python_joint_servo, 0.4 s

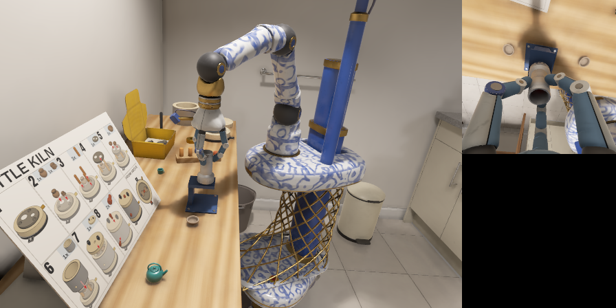R joints -41 29 -14 80 8 71 160, 493 272 1005, 0 1 -100, -69 -73 -1, 27, tips 0 -21 146, 21 7 146, -16 15 145. Torso joints 485. Base. Camera 759 1017 1368, -38 -83 -40, -92 38 8
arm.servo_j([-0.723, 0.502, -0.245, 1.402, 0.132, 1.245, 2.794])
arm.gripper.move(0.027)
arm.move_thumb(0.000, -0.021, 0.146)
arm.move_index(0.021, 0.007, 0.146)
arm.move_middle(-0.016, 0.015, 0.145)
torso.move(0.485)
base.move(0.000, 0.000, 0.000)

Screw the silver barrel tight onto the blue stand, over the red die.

arm.servo_j([-0.754, 0.510, -0.289, 1.394, 0.149, 1.257, 2.998])
arm.gripper.move(0.012)
arm.move_thumb(0.000, 0.000, 0.135)
arm.move_index(-0.009, -0.001, 0.129)
arm.move_middle(0.004, -0.008, 0.129)
